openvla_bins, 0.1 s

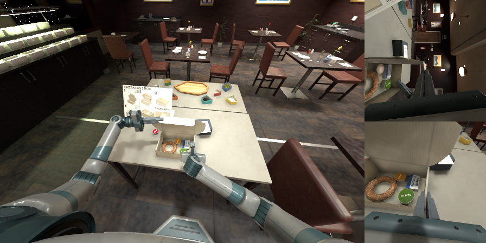R 73 198 805, 10 -2 100, 99 10 -9, 6. L -127 -10 751, 99 -6 11, 2 -80 -60, 1. Base. Camera 1578, 0 -69 -72

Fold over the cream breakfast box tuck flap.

128 128 128 128 128 128 1 128 130 130 144 130 126 0 128 128 128
